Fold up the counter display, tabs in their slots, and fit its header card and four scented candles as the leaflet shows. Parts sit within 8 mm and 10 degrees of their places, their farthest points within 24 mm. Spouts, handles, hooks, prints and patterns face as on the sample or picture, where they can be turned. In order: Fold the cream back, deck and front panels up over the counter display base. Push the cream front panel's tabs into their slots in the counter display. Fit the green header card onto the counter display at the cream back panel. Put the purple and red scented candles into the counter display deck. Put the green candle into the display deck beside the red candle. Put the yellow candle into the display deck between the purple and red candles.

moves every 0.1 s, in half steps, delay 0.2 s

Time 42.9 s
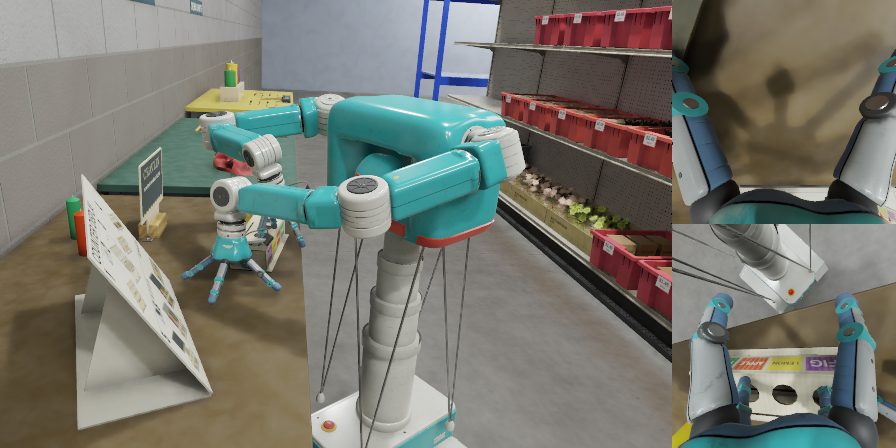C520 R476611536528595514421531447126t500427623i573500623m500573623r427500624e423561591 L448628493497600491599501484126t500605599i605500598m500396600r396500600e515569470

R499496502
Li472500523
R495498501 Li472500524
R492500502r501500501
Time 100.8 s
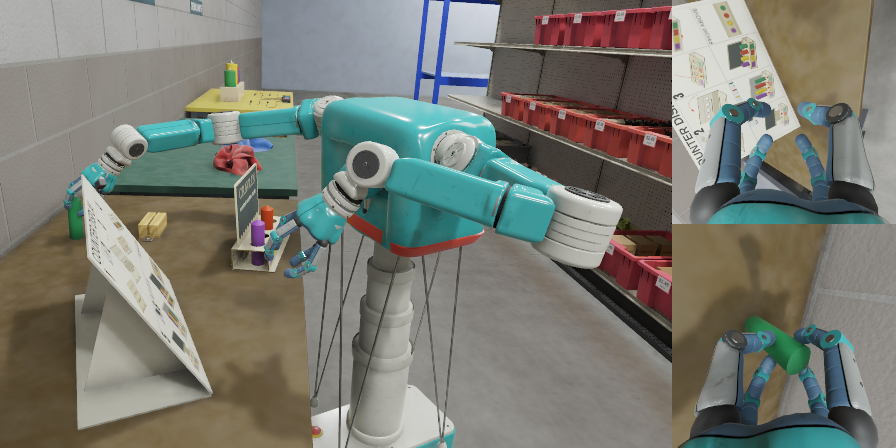C520 R340608553440576477424454547030t500478622i524500622m500522623r479500623e423563618 L481581438436577508562545564044t500529623i528500623m500472623r471500623e582552407

R507448497
R517432491t500510496i484500493m500484493r516500493
R534434485500498500500e497466512
R553436478501496498500t500511495i482500492m500481492r518500492
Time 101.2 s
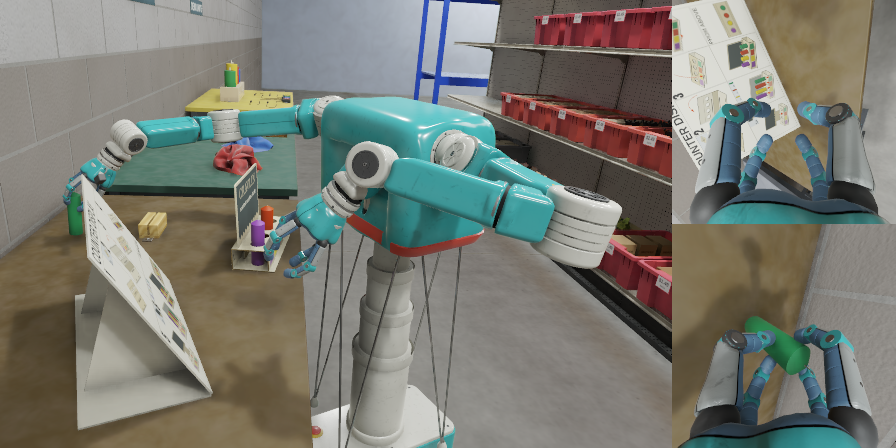C520 R341603553440577477424455547030t500478622i524500622m500522623r479500623e423561618 L481581438436577508562545564044t500529623i528500623m500472623r471500623e582552407

R569438474501496498500t500513494i480500491m500479490r520500490
R579440477501496498500t500514493i479500490r521500489
R584442485501494498500m500479490
R586444496500494500500
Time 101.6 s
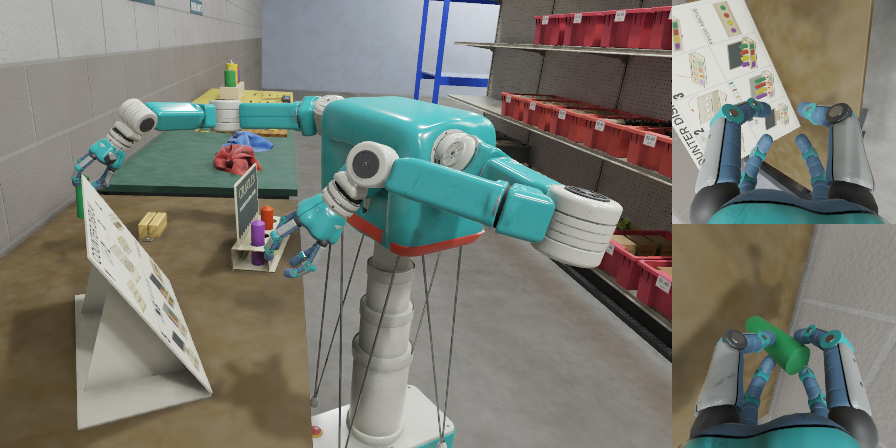C520 R351589548441577476423455545030t500478622i523500622m500522622r479500623e423554622 L481581438436577508562545564044t500529623i528500623m500472623r471500623e582552407

R586448504498494499500
R577458508499496497500e510472534
R564464510501496498500
R552472510501496498500
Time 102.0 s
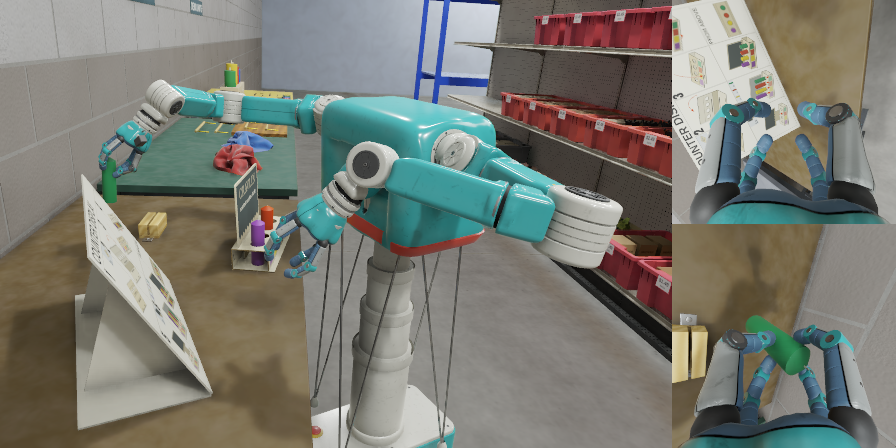C520 R370578547442577473421455541030t500479622i523500622m500522622r479500623e424549628 L481581438436577508562545564044t500529623i528500623m500472623r471500623e582552407

R537480508
R520488505
hold
R502496501
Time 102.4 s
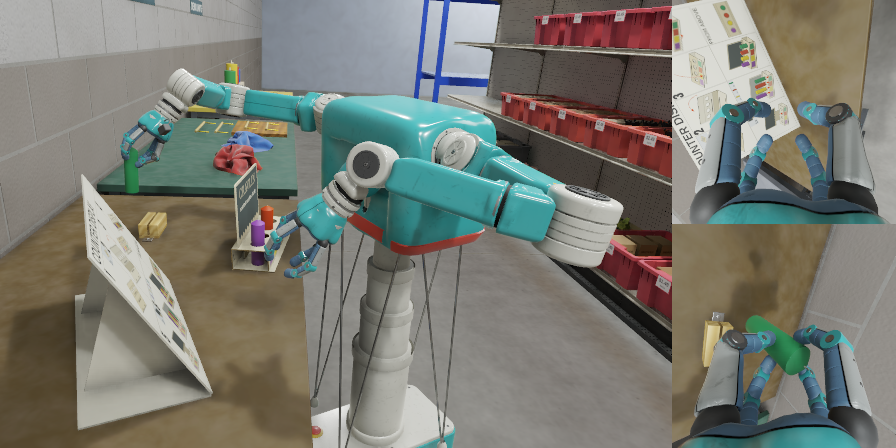C520 R381572549444578473419456539030t500479622i523500622m500522622r479500623e426545633 L481581438436577508562545564044t500529623i528500623m500472623r471500623e582551407

hold
hold
hold
B497500499
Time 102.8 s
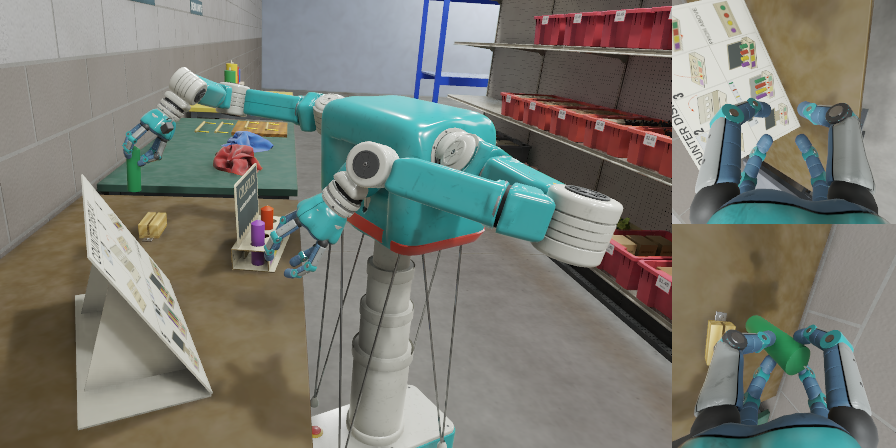C520 R382572549444578472419456539030t500479622i523500622m500522622r479500623e426544633 L481581438436577508562545564044t500529623i528500623m500472623r471500623e582551407

B489500496
B477500491
B465500487
B455500484
